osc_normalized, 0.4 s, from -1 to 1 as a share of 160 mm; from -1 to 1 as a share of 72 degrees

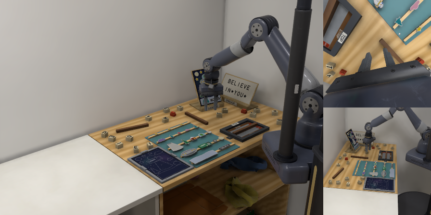R 466 344 85, -1 0 -100, -11 99 0, 37. Base. Camera -1289 672 844, 92 -4 -39, -5 -100 -1

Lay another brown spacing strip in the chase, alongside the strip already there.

[0.264, 0.372, -0.094, 0.003, -0.001, 0.333, 0.33, 0.000, 0.000, 0.000]
